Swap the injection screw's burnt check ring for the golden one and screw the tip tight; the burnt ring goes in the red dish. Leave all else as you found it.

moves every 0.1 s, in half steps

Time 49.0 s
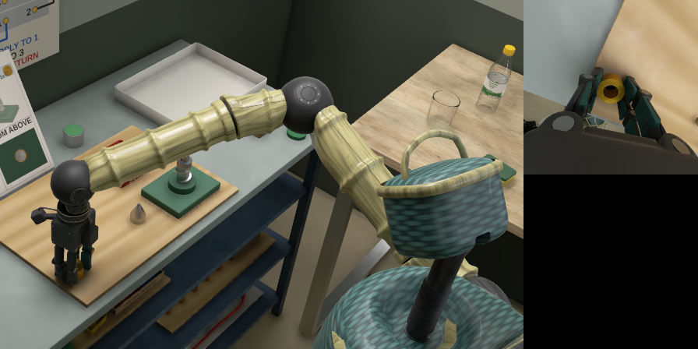C539 R449809537500600500540500592036e556721582

R527458540e538484527
R541452561e556482541
R552446583e573478548
R559444590e580476547
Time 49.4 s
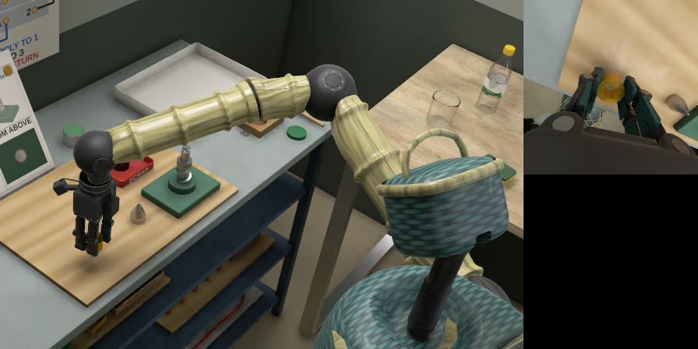C539 R457800549500600500540500592036e568716589

R562444594e583476544
R564446595e584480542
R563448596e582482537
R563448598e581486534
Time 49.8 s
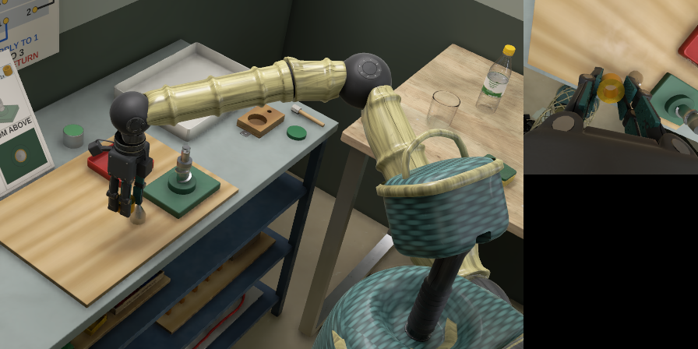C539 R472788572499600500540500592036e586712598

R563450598e580490532
R564452599e580490527
R564452599e579492525
R565454597e573496522
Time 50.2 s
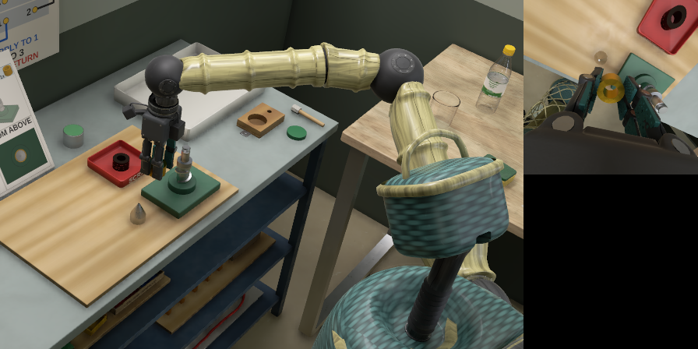C539 R486777593500600500540500592036e604710605

R562462594e568500520
R558468590
R546478572
R532488548
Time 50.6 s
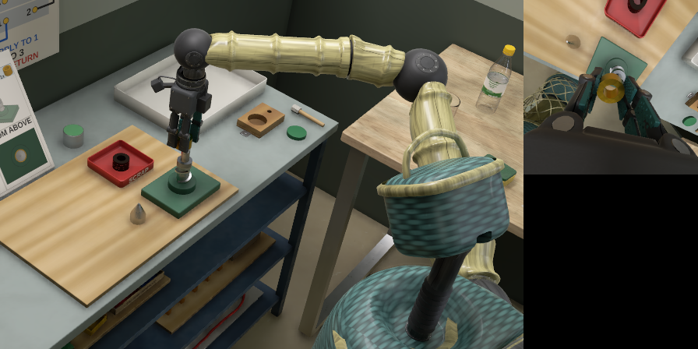C539 R497772610500600500540500592036e617710608

R518498525
R506504511
R501504503
R500502500
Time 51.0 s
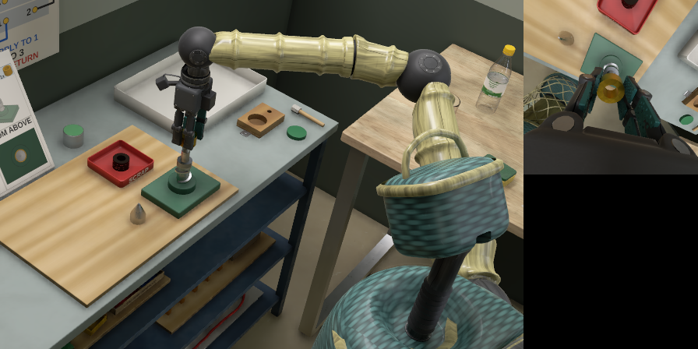C539 R499773613500600500540500592036e619711609

hold
hold
R498512499
R497524501
R499530502e499518508
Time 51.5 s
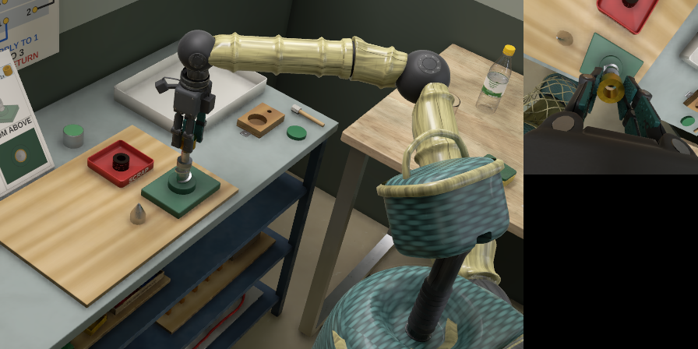C539 R498775613500600500540500592036e619712609

R500528500e501520509
R501528498
R499530497
R498528499
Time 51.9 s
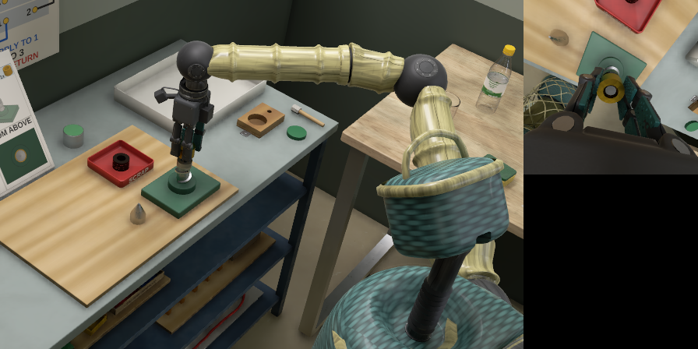C539 R498782613500600500540500592036e619715611

R500524500
R500514500
hold
hold
